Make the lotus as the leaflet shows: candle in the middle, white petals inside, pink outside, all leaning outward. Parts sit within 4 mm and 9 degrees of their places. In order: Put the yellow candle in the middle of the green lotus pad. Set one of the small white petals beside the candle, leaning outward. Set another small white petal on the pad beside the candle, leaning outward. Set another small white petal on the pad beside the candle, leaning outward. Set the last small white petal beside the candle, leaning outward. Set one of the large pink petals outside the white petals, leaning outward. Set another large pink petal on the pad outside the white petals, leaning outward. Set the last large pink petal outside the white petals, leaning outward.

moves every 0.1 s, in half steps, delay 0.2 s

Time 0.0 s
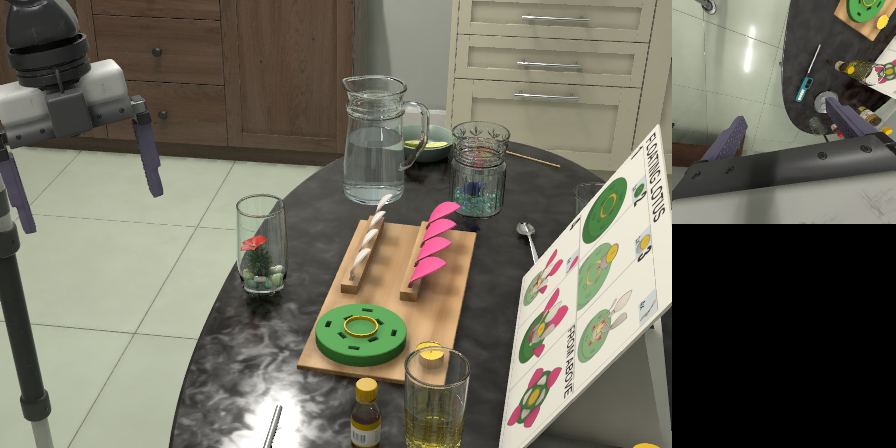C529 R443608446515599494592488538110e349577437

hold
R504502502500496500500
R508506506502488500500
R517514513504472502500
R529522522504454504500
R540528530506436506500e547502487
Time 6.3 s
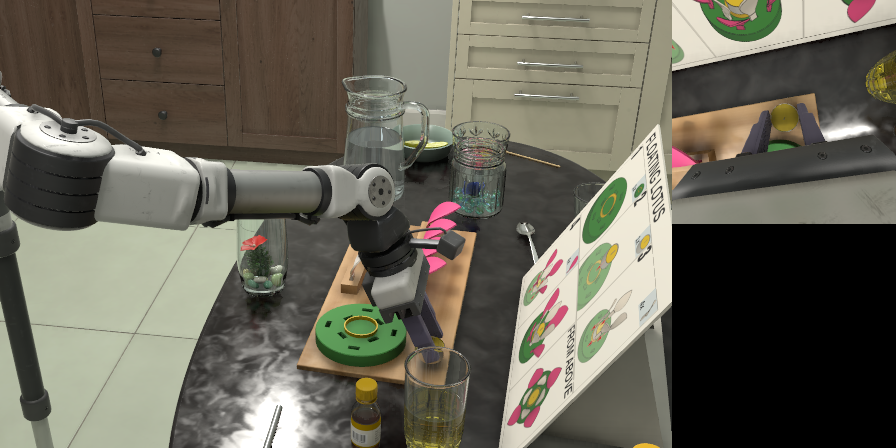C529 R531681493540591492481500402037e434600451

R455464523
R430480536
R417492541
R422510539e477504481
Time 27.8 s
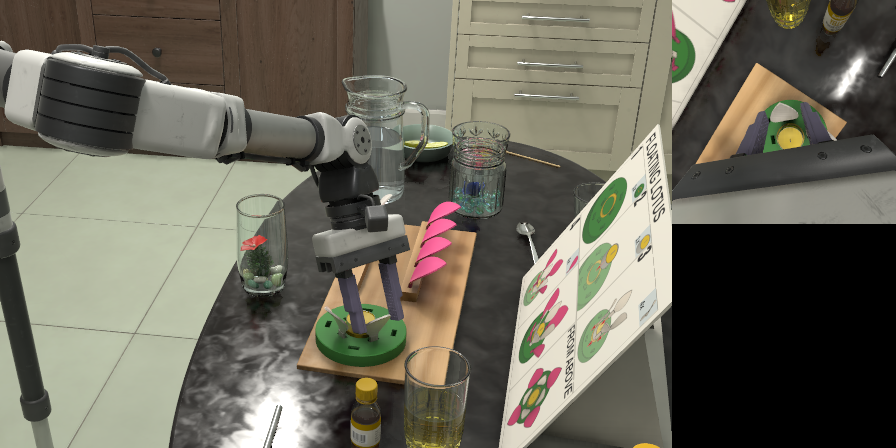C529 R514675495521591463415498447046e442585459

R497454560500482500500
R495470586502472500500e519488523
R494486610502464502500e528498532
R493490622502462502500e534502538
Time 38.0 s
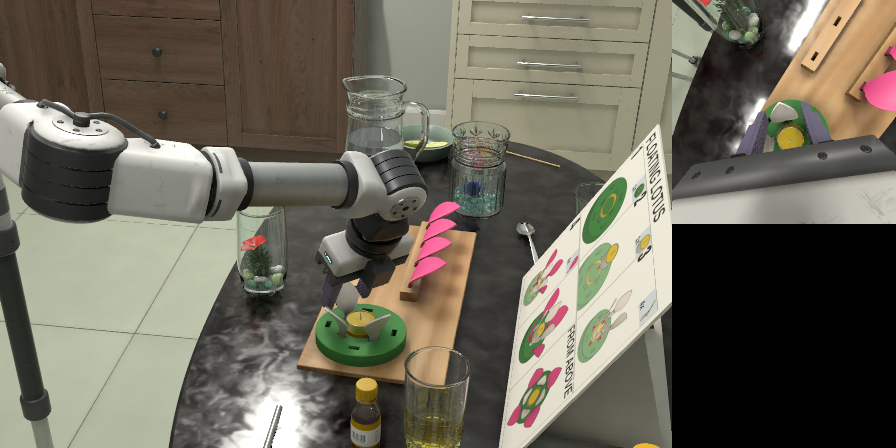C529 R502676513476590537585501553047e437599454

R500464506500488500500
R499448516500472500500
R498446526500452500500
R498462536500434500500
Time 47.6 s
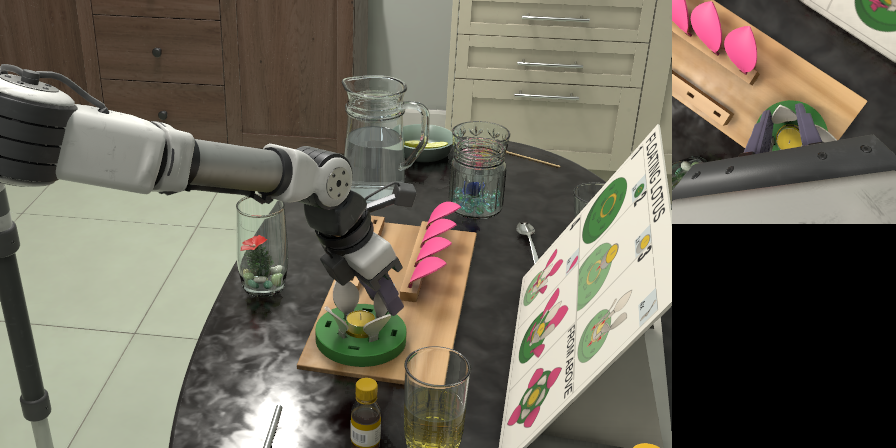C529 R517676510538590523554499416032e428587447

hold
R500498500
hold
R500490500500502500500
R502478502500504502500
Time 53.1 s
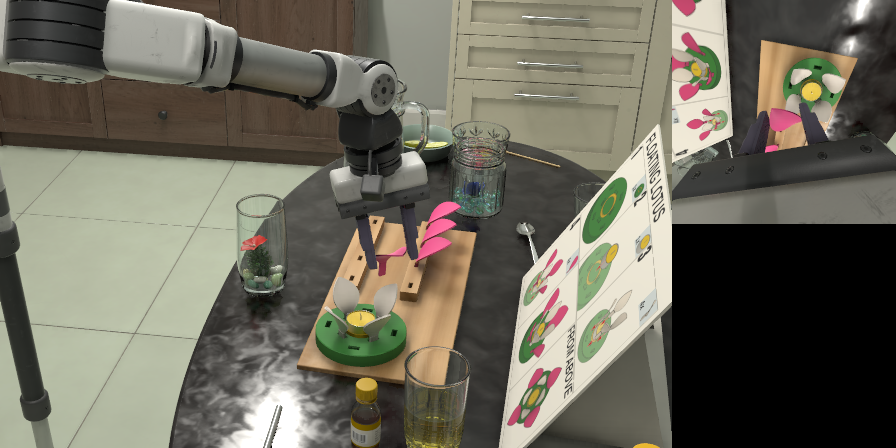C529 R516656502516599496402516490042e437567459

R450530437500576502500e468520468
R457546449500566502500
R472554468500548500500
R483554485500530500500
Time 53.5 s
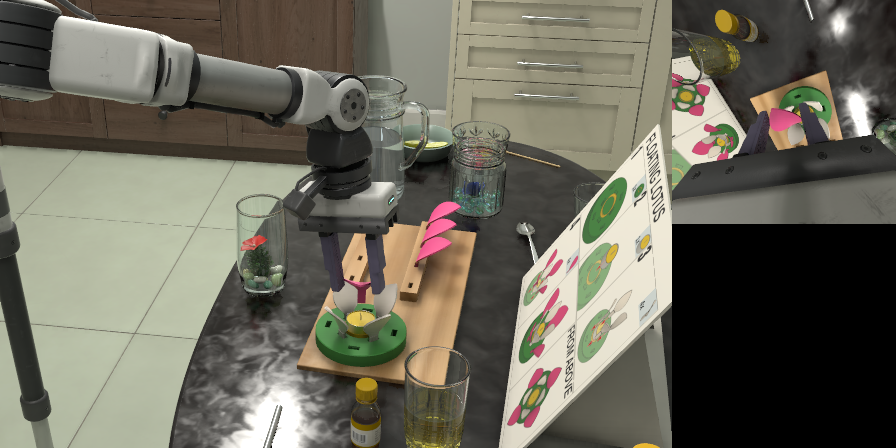C529 R506659488511599488411516543042e428568450

R492544498500514500500
R500528502
R502514504
hold
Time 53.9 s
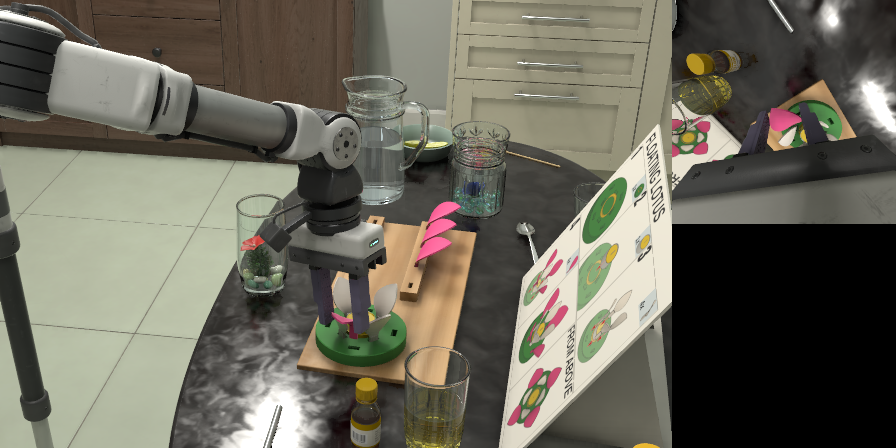C529 R502669485509599486421516559042e428572449

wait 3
R500502502
R502506502498498502500
R502508504496498502500
R502510504496498502500
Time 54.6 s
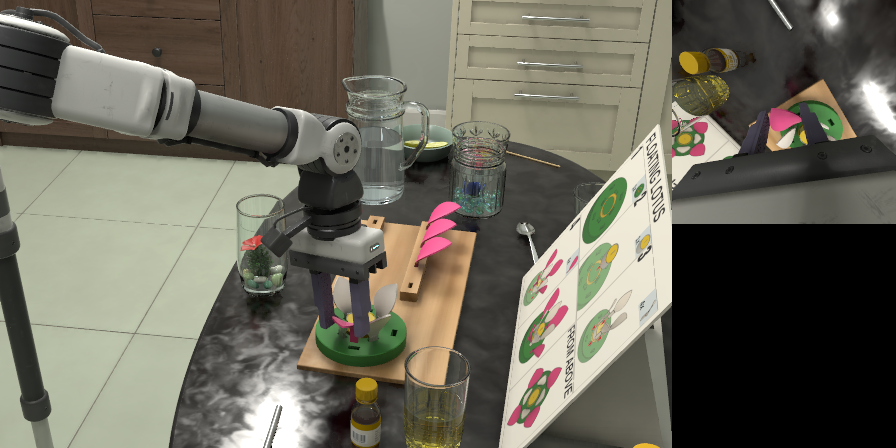C529 R503670486509599486421516559042e428573449

R500510502
R500510502498500500500
R502510500
R502512502
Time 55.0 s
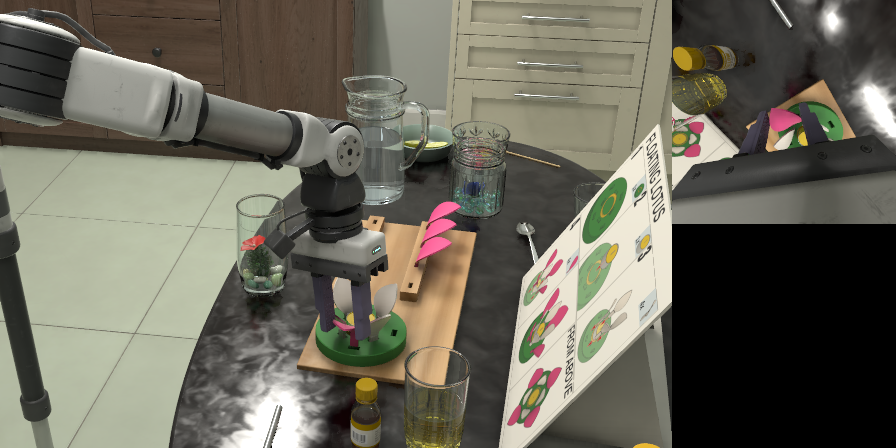C529 R503672486508598484420516557042e430574451

R500512500
R500498500
hold
hold
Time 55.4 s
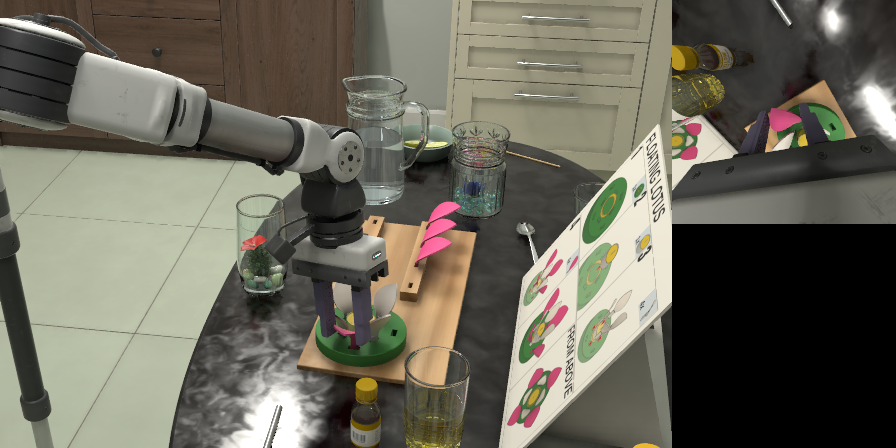C529 R503674487508598483420517557042e431575451

hold
hold
hold
R500492500
R500486500
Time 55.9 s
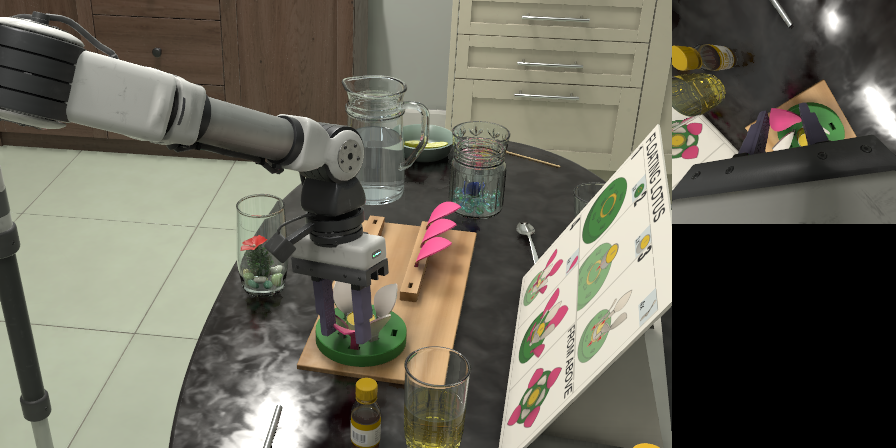C529 R503673487508598483420517557042e431575451

R500482498
R498486498
R498492498
hold
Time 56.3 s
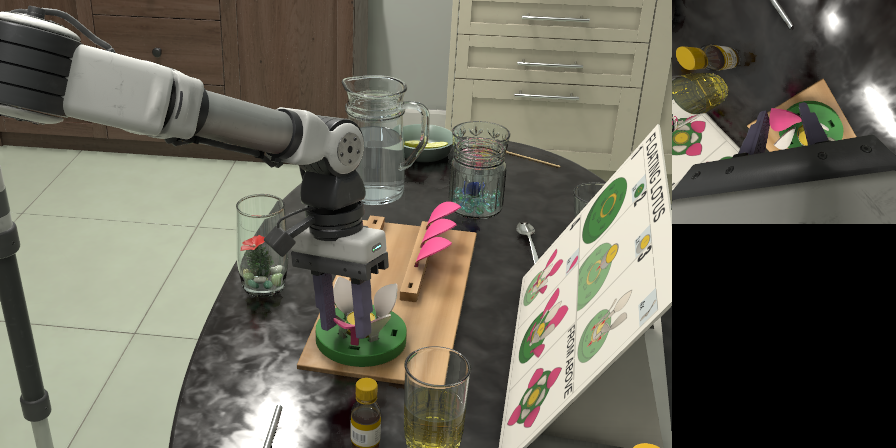C529 R503671486508598483420517558042e430573451

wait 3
R500502500500498500500
R502506500500496500500
R502510500500496498500
R502512500500496498500
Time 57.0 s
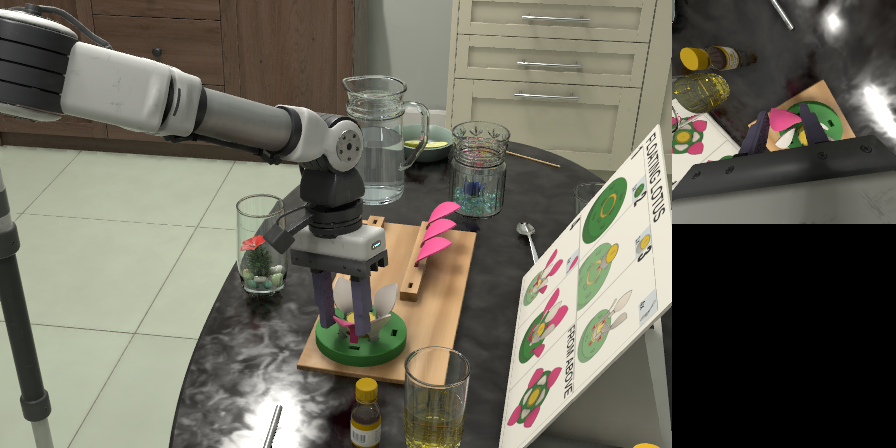C529 R503670486509598483419517557042e430573451

R500512500
R500512500
R500512500
R500510500
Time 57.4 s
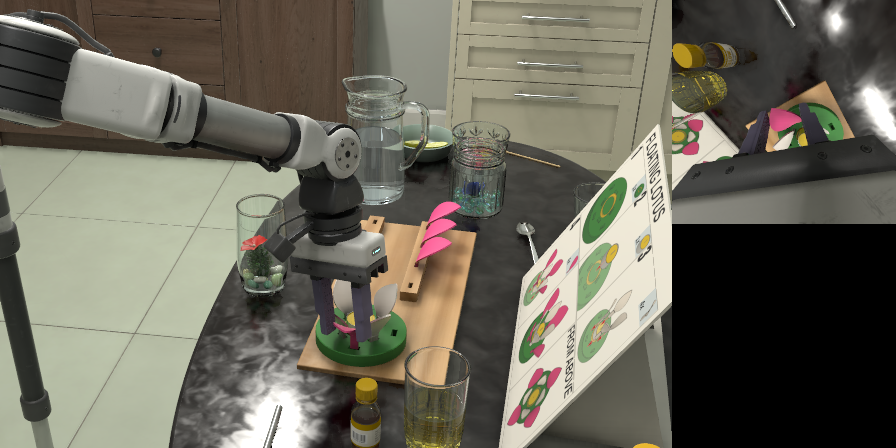C529 R503673486510598483418517555042e430574450

R500510500
R500512502
R500512502
R500510500
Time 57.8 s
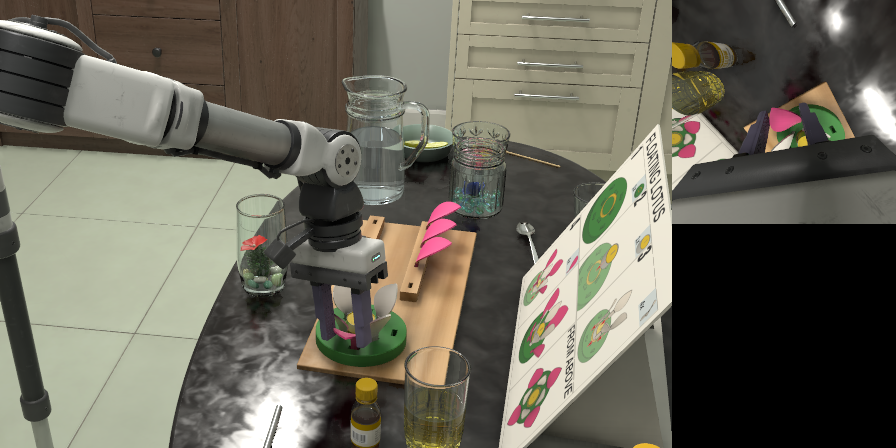C529 R503675486510598483418517555042e431575450

hold
R500500500
hold
hold
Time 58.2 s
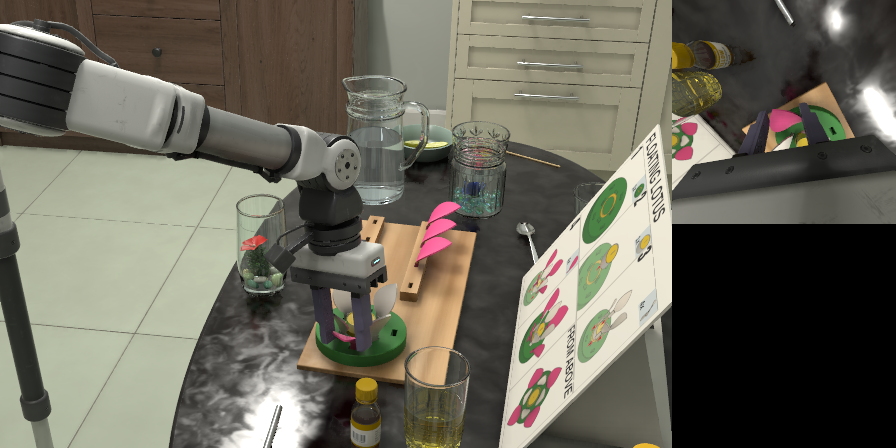C529 R503676486510598483418517555043e431576450

hold
hold
hold
R500500498500500500513
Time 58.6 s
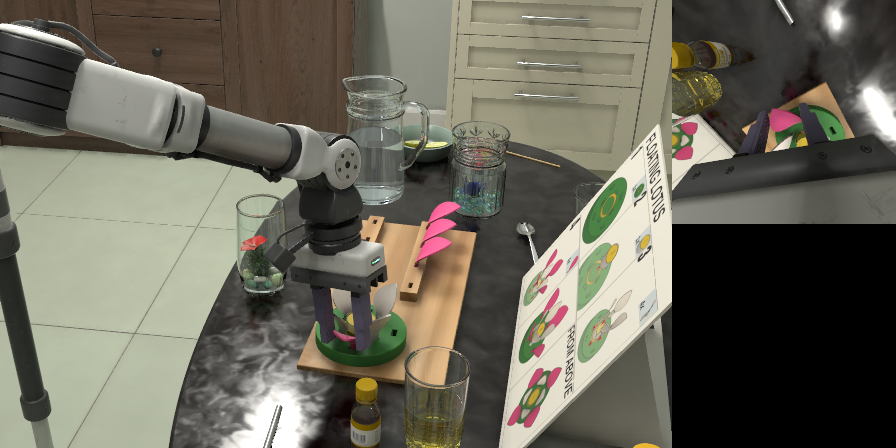C529 R503676486510598483418517555042e431576450

hold
hold
hold
R500496500
R500486500
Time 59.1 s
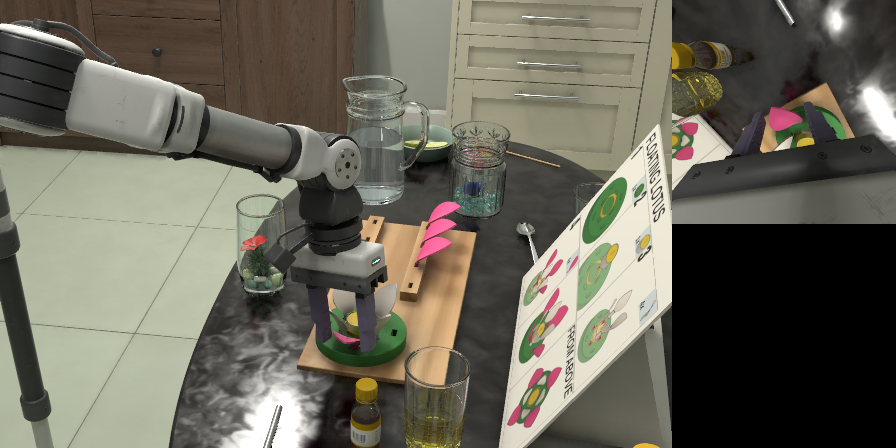C529 R503676486510598483418517555055e431576450

R502472502500498500500
R505456512500492500500
R513446525500480500500
R527452546500462500500
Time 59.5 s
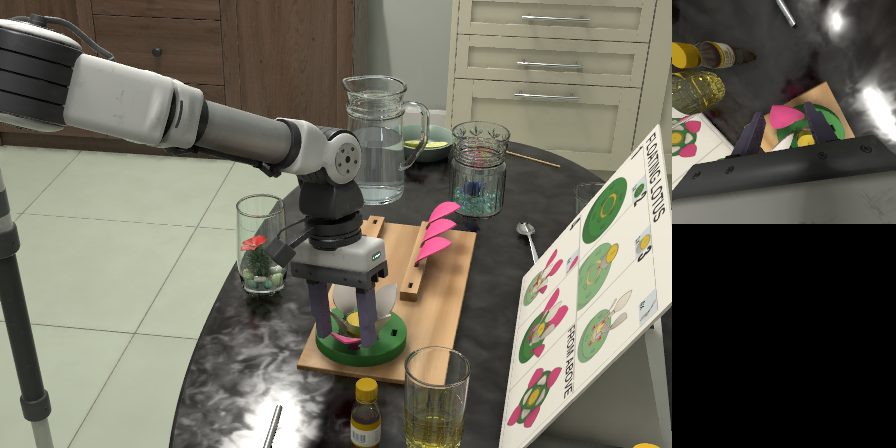C529 R503673486510598483418517555055e430574450

R540468566502446500503
R549482585502432500500
R555490593502424500500
R556492597502420500500
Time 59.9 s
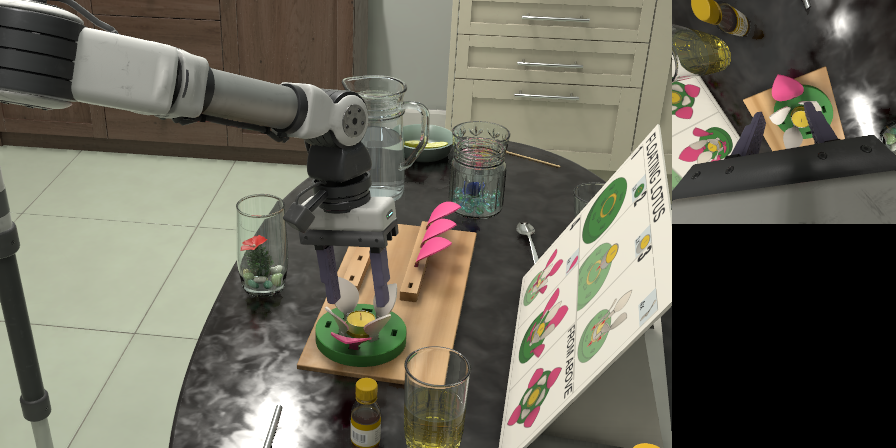C529 R508664495513598487408517534055e433571453

R558492598502420500500
R556492599502418500500
R556494599502418500500
R554498597502420500500
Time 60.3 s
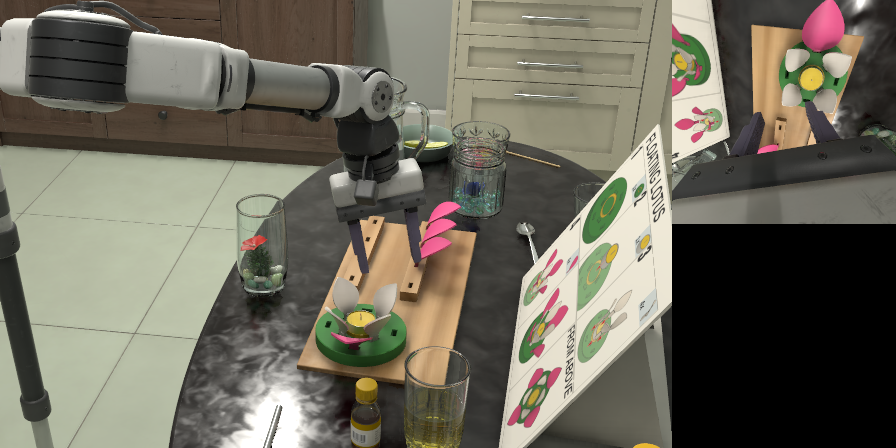C529 R519662514517598497403516482058e442576461

R551506591500426500500
R544520577500438500500
R535530558500454500500
R522528533500474498500
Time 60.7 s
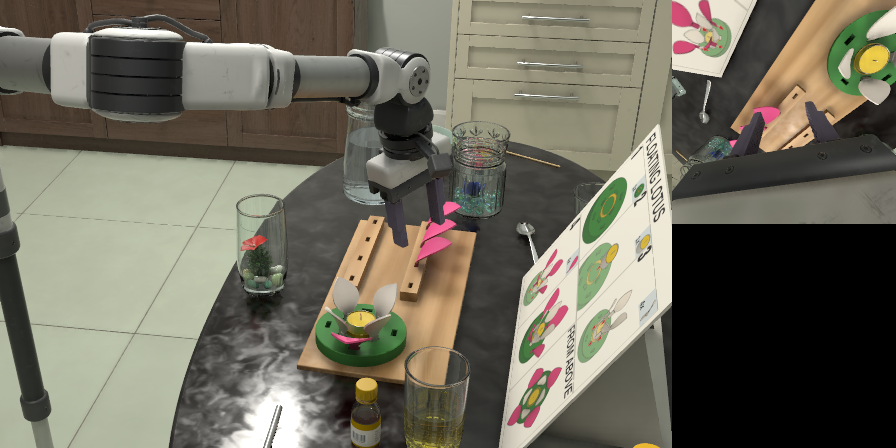C529 R530662533515599507426516434058e453583473

R511518517500488498500
R504508504
hold
hold
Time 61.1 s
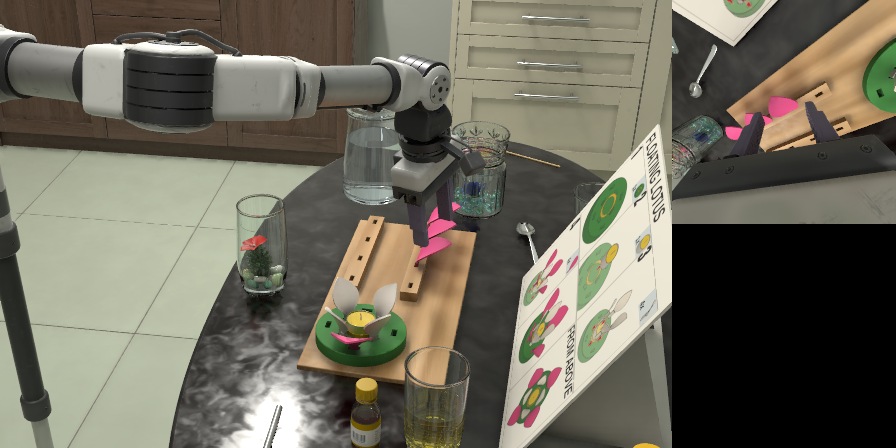C529 R535667542513599511443516419058e458589480

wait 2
R502510502
R504520504
R506534504
R508538504
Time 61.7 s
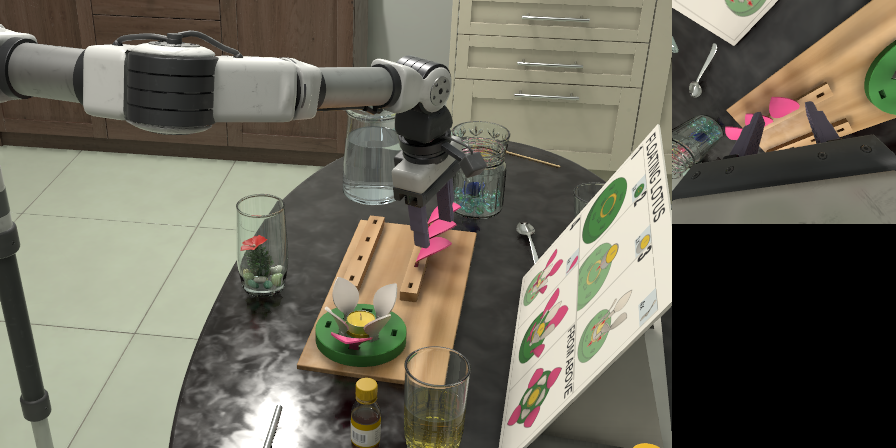C529 R535668542513599511443516419058e458589480

R506536504
R504526504
R502518502
R502510500
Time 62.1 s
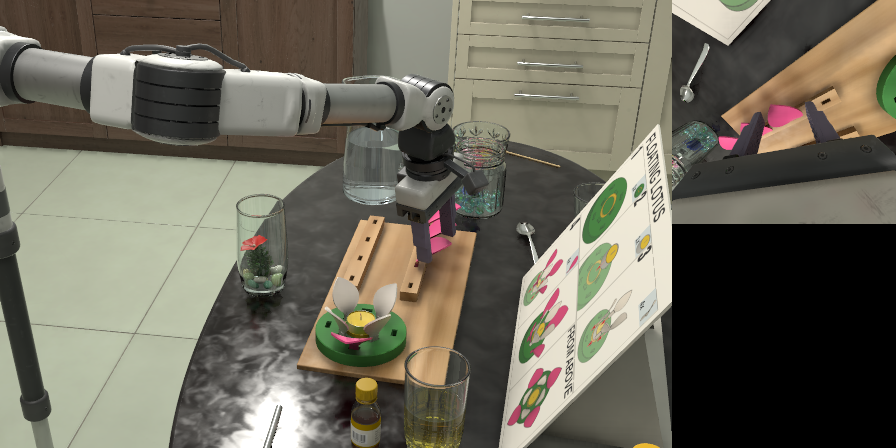C529 R536675543513599511443516419058e459593483

hold
hold
R500500500500500500483
hold
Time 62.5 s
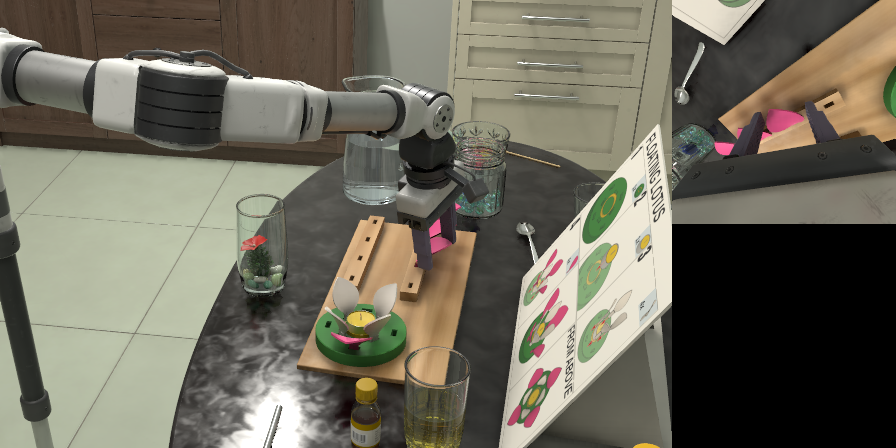C529 R537677543513599511443516419058e460595483

hold
hold
hold
hold
hold
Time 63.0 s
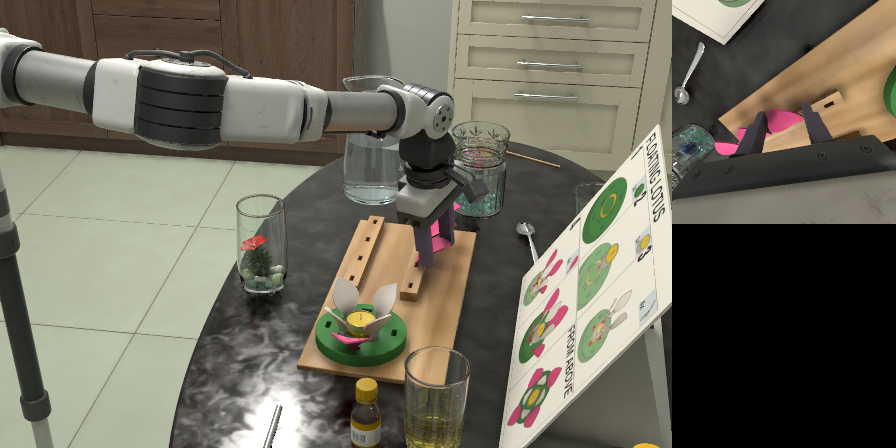C529 R536677543513599511443516419047e460595483

hold
R502488500
R502474500
R496454498500506500500
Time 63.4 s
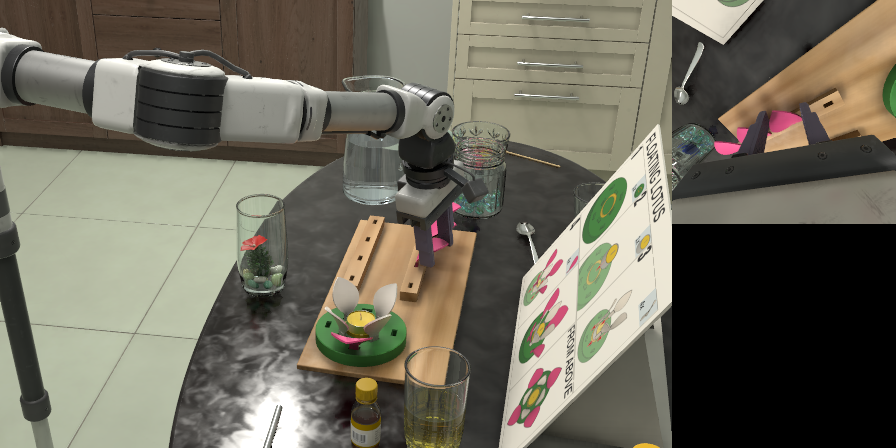C529 R536677543513599511443516419044e460595483

R490444493500518500500
R481450487500536500500
R473466480500552500500
R463482474500568500500
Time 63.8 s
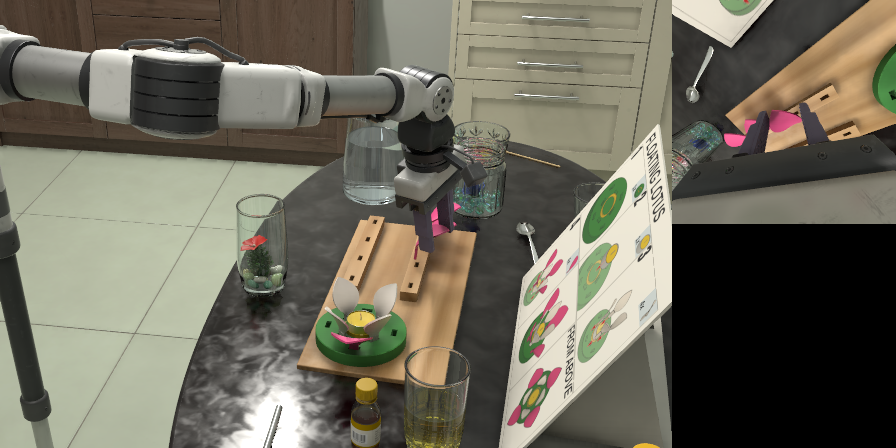C529 R536669542514599510439516422043e459590482

R460486470500578500500
R456490469500582500500
R456490469500582500500
R456492467500582500500
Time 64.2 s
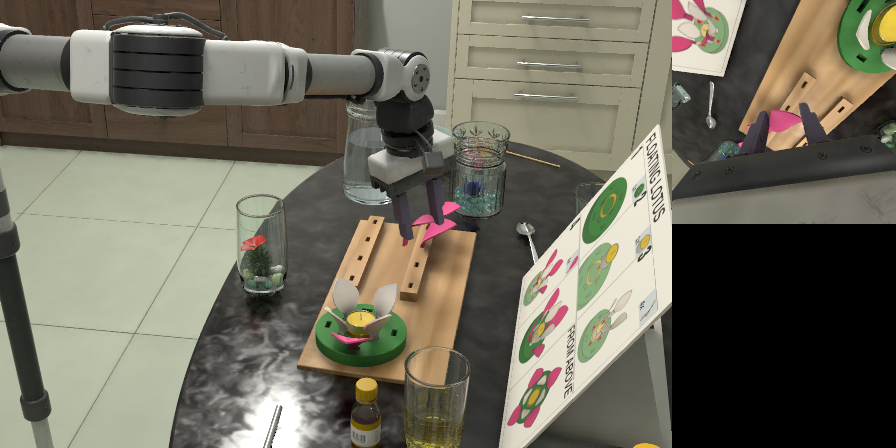C529 R529664538517598503412516455043e455582476

R456490467500584502500
R456490467500584502500
R454490469500582502500
R452492471500582500500
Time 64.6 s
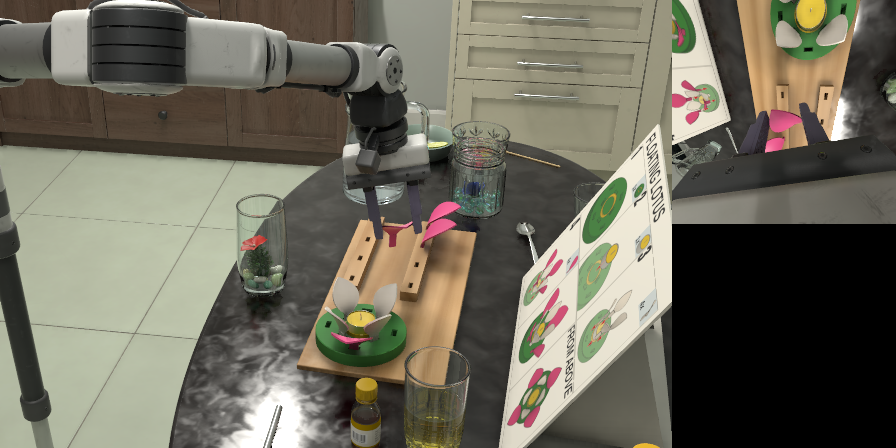C529 R520662531516598492402517510043e452575473

R454490469500584500500
R454490471500584500500e486472493
R454490471500582502500
R452490471500582502500
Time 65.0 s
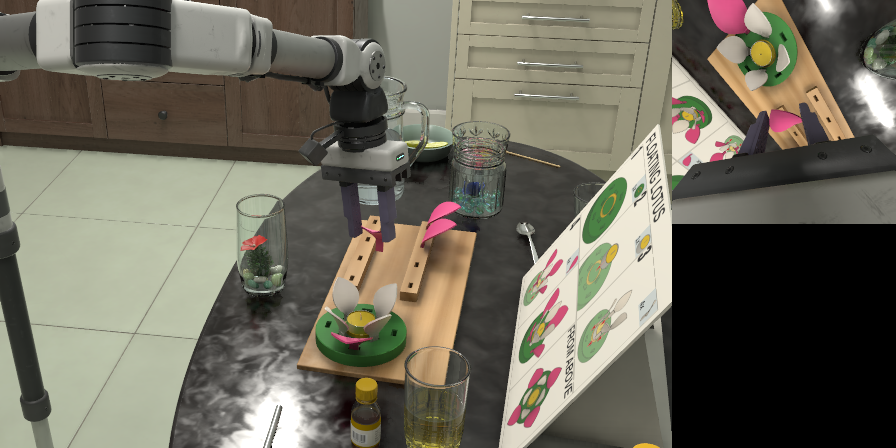C529 R511660525509598485423517562043e449570471

R452490471500582502500e479500475
R454490471500584500500e478510469
R453492473500584500500e476508469
R453494473498582502500e475492477
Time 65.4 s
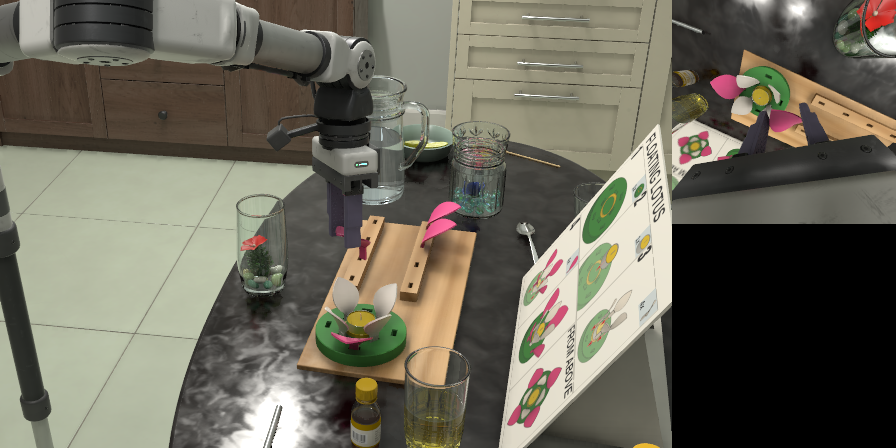C529 R502658519499598482469517593043e445566468

R455500473500580502500
R465516474500574500500
R475536477500566500500
R487552483500548502500
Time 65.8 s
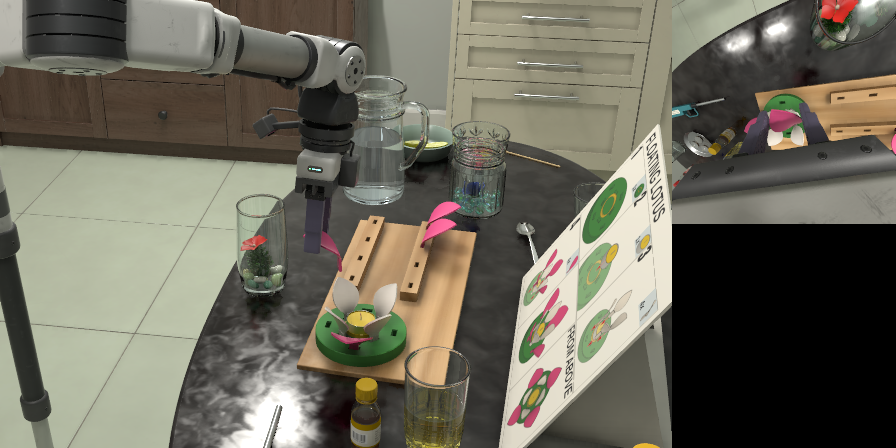C529 R492657514489598485524518595043e440566462

R499556490500530502500
R506546494
R506530496
R504514498500500498500
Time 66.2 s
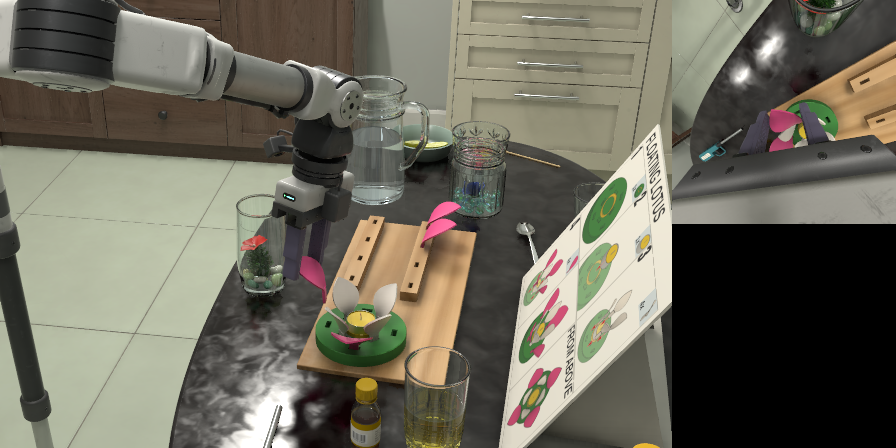C529 R489665510484598489556518581043e439570459

hold
hold
hold
hold
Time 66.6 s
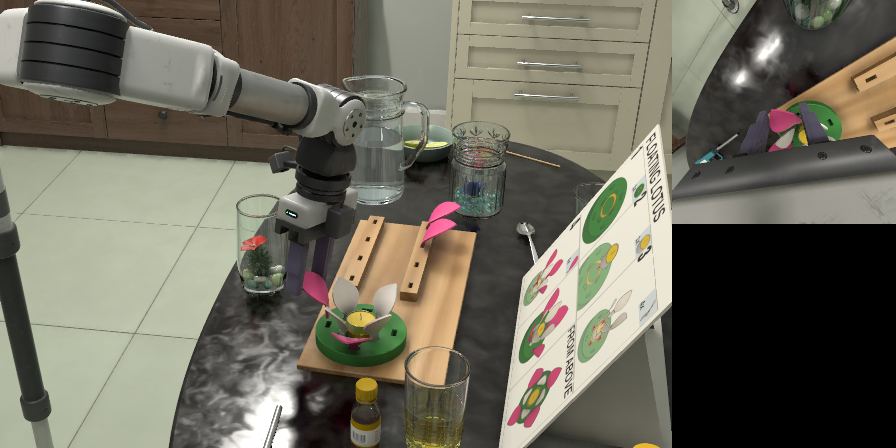C529 R490670510484598490557518580043e440572459

R500502500
R500506498500498502500
R502510498500498504500
R502510498500498504500
R502510500
R500510500
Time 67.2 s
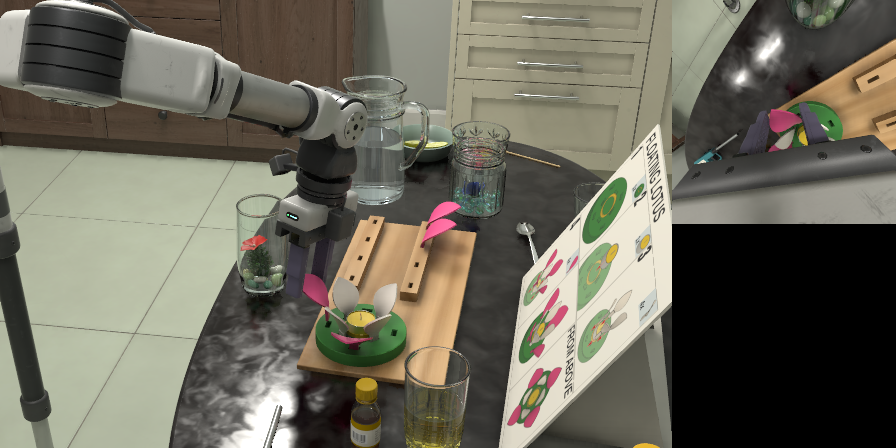C529 R490671509483598489557519580043e440573460

R500510500
R500510500
R500512500
R500512500
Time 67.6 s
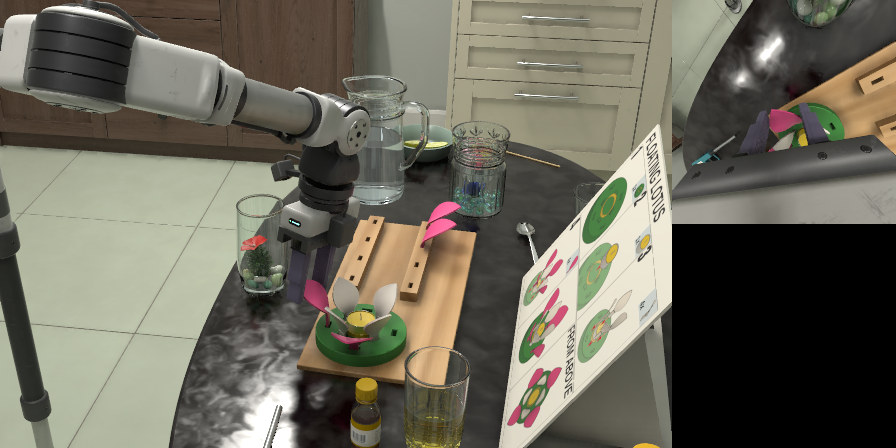C529 R490673509482598489556519581043e441575460

R500512500
R500510500
R500508500
hold
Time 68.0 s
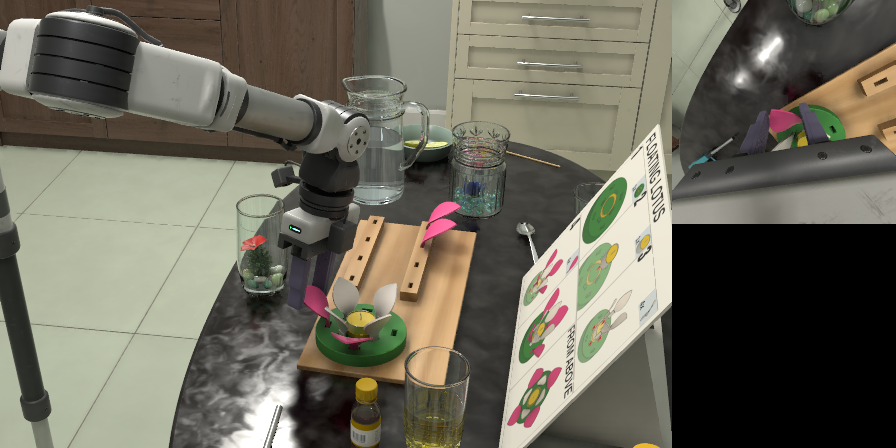C529 R490675509482598489556519581043e442576460

hold
R500502500500500500513
hold
hold
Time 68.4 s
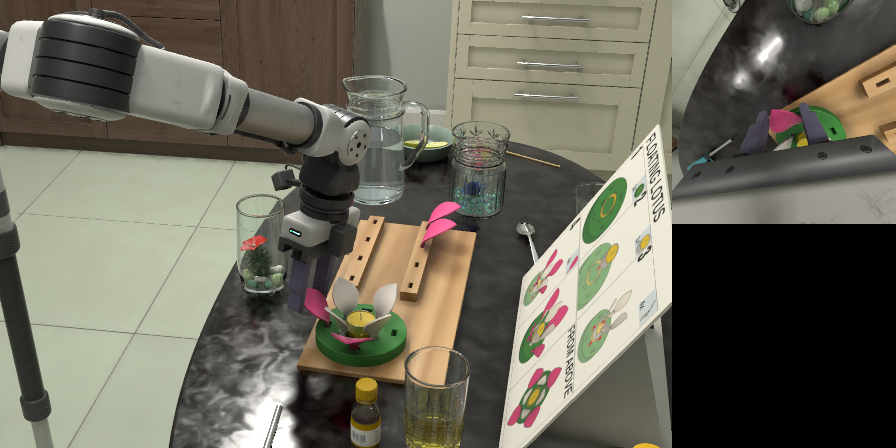C529 R490676509482598489556519581043e442577460

hold
hold
hold
R500498500
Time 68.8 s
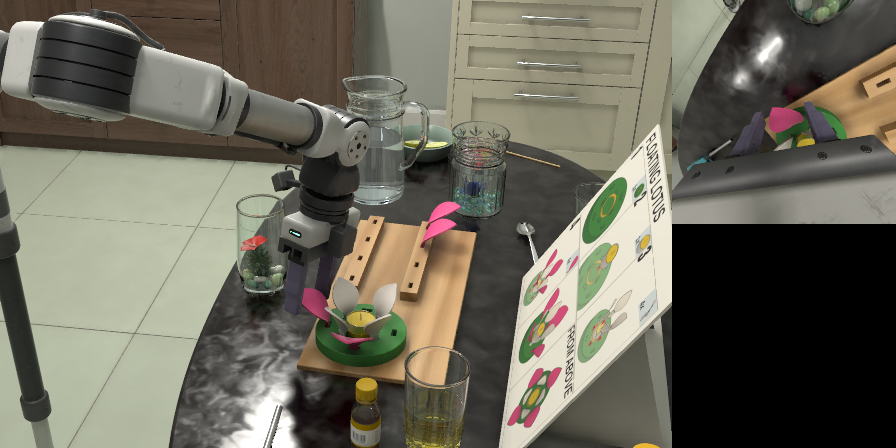C529 R490676509482598489556519581056e442577460

R502488500500498500500
R504474502500494500500
R510456509500480500500
R517444515500466500500
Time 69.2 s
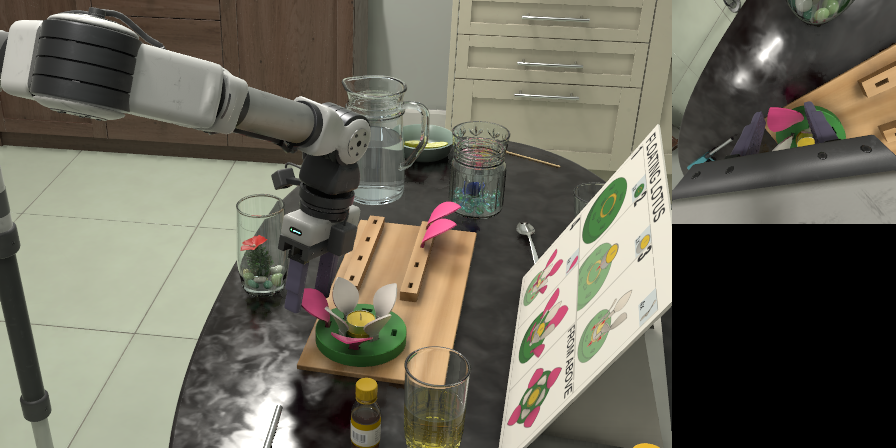C529 R490675509482598489555519581056e442576460

R529452526500446500500
R536468530500432500500
R542486537500422500500
R544492539500420500503
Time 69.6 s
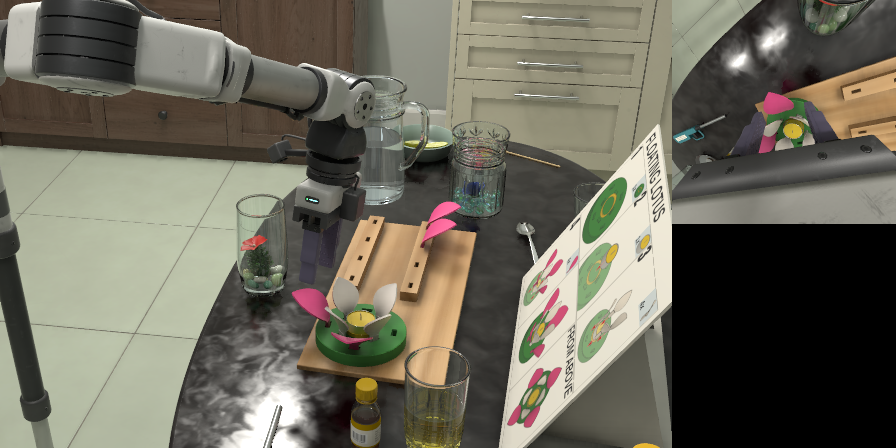C529 R495665513486598485531519593056e443572463

R544496541502418500500
R544496541502418500500
R546496539500418498500
R546494541500418498500
